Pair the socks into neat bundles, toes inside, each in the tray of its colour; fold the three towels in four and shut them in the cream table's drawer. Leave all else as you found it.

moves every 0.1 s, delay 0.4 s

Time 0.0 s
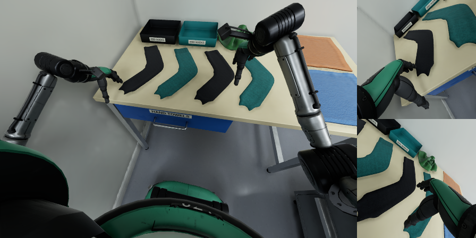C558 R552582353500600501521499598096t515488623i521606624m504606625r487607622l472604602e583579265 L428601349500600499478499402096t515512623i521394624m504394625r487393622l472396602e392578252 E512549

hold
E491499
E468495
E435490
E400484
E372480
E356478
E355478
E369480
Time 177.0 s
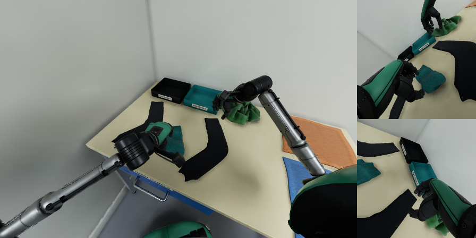C545 R551600364500600500466500594045t515517624i521577625m505577625r488578621l473579609e598586274 L490604323508597524471525408045t515484624i521423625m504423625r488423622l473421609e409587248 E485540

L465481505502497500500
L465481504503496499500
L465483504503496499500
L464483504503496499500
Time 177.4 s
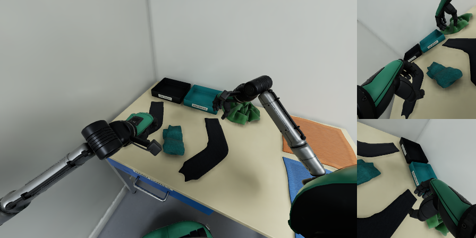C545 R551600364500600500466500594045t515517624i521577625m505577625r488578621l473579609e598586274 L475595325507597525474526407045t515484624i521423625m504423625r488423622l473421609e399582244 E485540

L464483504504496500500
L464484504504495500500
L464485504504495499500
L467487504503496499500
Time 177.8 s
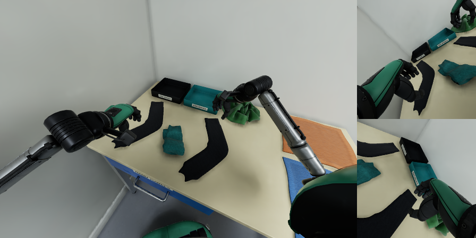C545 R551600364500600500466500594045t515517624i521577625m505577625r488578621l473579609e598586274 L461588327507596529479529407045t515484624i521423625m504423625r488423622l473421609e391575238 E485540

L470489504503497500500
L477492503502498500500
L484494502501498500500
L492497501
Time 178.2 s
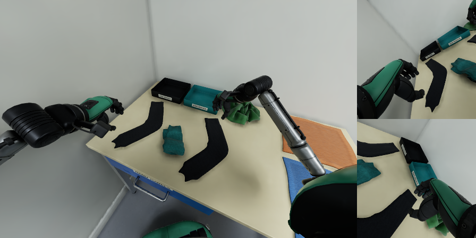C545 R551600364500600500466500594045t515517624i521577625m505577625r488578621l473579609e598586274 L447581329505594534485534407045t515484624i521423625m504423625r488423622l473421609e385569231 E485540

hold
hold
L500500500
hold
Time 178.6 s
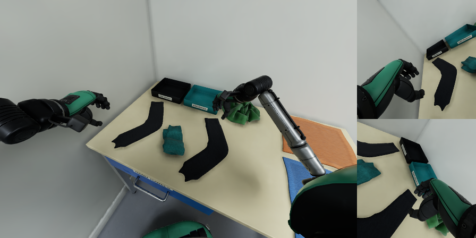C545 R551600364500600500466500594045t515517624i521577625m505577625r488578621l473579609e598586274 L437578331504593537488537408045t515484624i521423625m504423625r488423622l473421609e382564226 E485540

R498500499t500495500i500505500m499505500r500505500l500505500
R494500498500501500500t500489500i500511500m499511500r500511500l500511500
R489500496500503500500t500484500i500515500m500516500r500516500l500512499
R484499495500505500500t500482500i500517500m500518500r500515500l500512497
R479500493500506500500t500482499i500514500m500518500r500514500l500511495
R475500491500506500500r500509500
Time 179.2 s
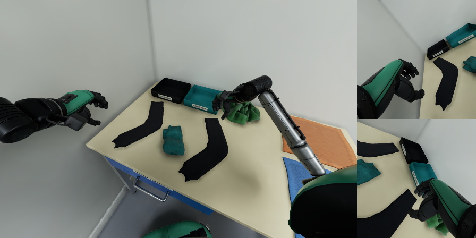C545 R550600363500600500466500594050t515515624i521580626m504579626r487580621l472582609e598586274 L436578331504593537489537408045t515484624i521423625m504423625r488423622l473421609e381564226 E485540

R474501489500506500500i500506499r500508500l500507496
R474501489500507500500
R474501489500507500500
R474501488500507500500l499504498
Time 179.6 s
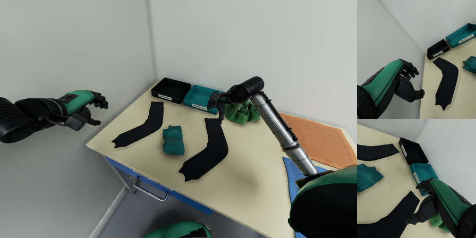C545 R544600361500600500472500596093t515493624i521600626m504601626r487599622l473597606e595588275 L436578331504593537489537408045t515484624i521423625m504423625r488423622l473421609e382564226 E485540

R475501488500507500500
R475502487500507500500
R476502487500507500500
R476503487500507499500
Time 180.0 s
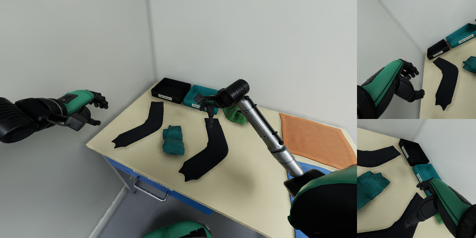C545 R533600357500600500482500598096t515489623i521604625m504605626r487605622l473600605e590591276 L437578331504593537489537408045t515484624i521423625m504423625r488423622l473421609e381564226 E485540

R477502486500507499500
R477502486500507500500
R477503485500506500500
R476504484500505500500
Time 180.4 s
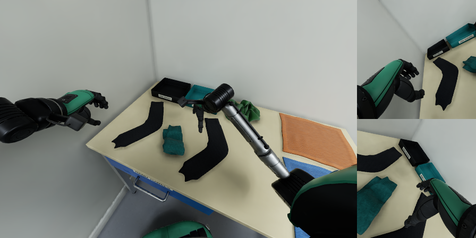C545 R523602352500600500492500600096t515489623i521604625m504605626r487605622l472603603e584593278 L437578331504593537489537408045t515484624i521423625m504423625r488423622l473421609e382564226 E485540

R475505481500505500500
R474506480501505500500
R475508480501505500500
R477509481501504500500
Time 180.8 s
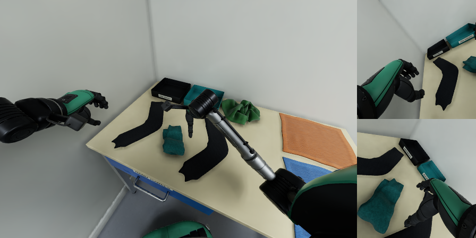C545 R514603346500600500501500600096t515489623i521604625m504605626r487605622l472603603e576596278 L437578331504593537489537408045t515484624i521423625m504423625r488423622l473421609e382564226 E485540

R480510483500504500500
R484511486500504500500
R488514490500504500500
R493517493e499502495
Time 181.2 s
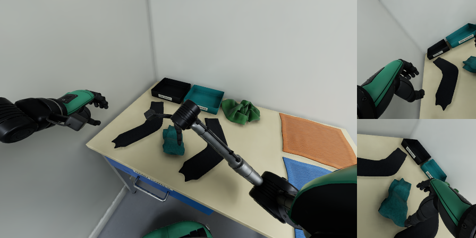C545 R504605338500600502508498600096t515489623i521604625m504605626r487605622l472603603e569599277 L437578331504593537489537408045t515484624i521423625m504423625r488423622l473421609e382564226 E485540

R496520496500501500500e504502495
R498524498
R498526498
R499526498
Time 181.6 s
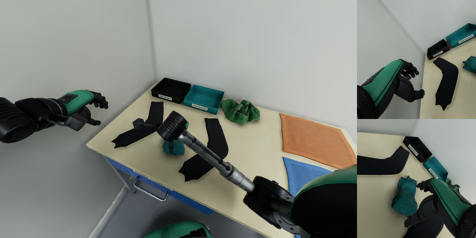C545 R498611333500600502514498599096t515489623i521604625m504605626r487605622l472603603e564601275 L437578331504593537489537408045t515484624i521423625m504423625r488423622l473421609e382564226 E485540

R499522499
R500517500
R500510500
R500505500
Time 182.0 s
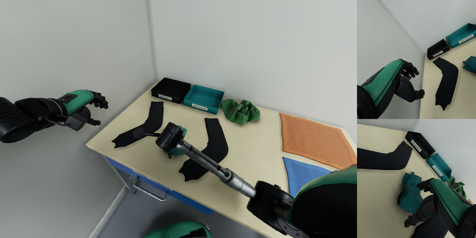C545 R497620332501600502514498599096t515489623i521604625m504605626r487605622l472603603e566602272 L437578331504593537489537408045t515484624i521423625m504423625r488423622l473421609e381564226 E485540

hold
hold
hold
Rt500502501i500499501
